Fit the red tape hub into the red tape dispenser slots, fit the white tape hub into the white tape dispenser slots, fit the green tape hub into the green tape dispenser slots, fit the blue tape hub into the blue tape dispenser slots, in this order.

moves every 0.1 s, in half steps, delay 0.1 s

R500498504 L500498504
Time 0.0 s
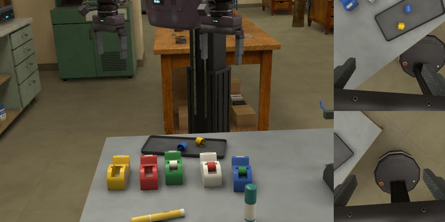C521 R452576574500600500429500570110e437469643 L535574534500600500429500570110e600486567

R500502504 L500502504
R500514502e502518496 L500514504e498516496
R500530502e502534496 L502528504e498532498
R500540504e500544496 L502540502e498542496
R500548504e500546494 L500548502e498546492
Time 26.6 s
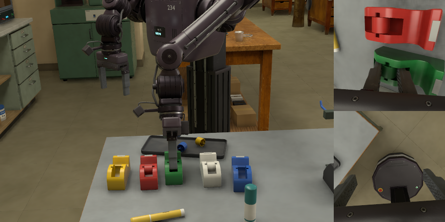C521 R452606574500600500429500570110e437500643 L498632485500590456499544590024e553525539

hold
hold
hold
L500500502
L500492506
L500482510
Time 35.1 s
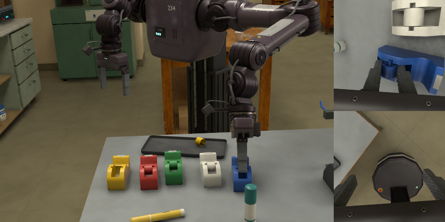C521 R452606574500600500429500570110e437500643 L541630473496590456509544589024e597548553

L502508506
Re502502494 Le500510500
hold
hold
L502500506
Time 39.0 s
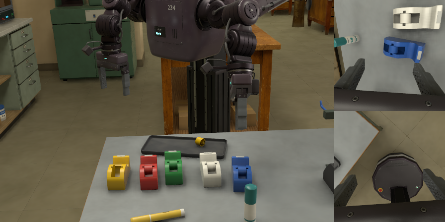C521 R452606574500600500429500570110e437500643 L542605483496590457509544590080e598523561

hold
hold
hold
hold
hold
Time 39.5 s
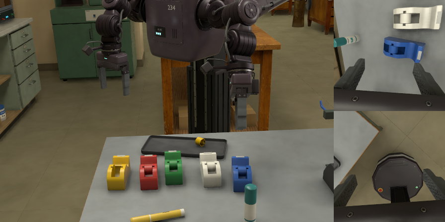C521 R452606574500600500429500570110e437500643 L542605483496590457509544590080e598523561

done
